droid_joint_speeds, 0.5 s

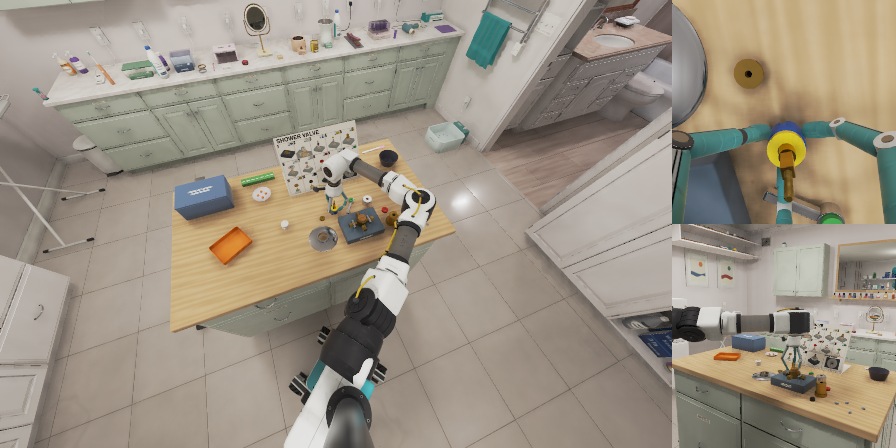R joints 47 93 -49 81 -87 85 -111, 410 -628 902, 0 1 -100, 16 -99 -1, 36, tips 0 -21 199, 22 13 199, -22 13 200. Torso joints 326. Base. Head -59 58. Camera 58 -72 1837, 27 -45 -85, -85 -52 0

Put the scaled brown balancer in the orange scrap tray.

[0.17, -0.02, 0.29, -0.02, -0.09, 0.45, 0.00, 0.68, 0.000, -0.024, 0.000, 0.018, 0.008, 0.001, -0.016, 0.008, 0.000, 0.000, 0.000, 0.000, 0.000, 0.00, 0.00]
